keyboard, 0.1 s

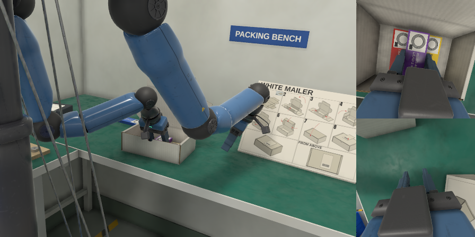R 209 446 1095, -35 93 14, 39 0 92, 36. L -45 462 1138, 20 86 46, 92 0 -40, 52. Base. Camera 502, 2 31 95, 100 -6 0

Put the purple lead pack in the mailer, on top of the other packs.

L> f1 x10
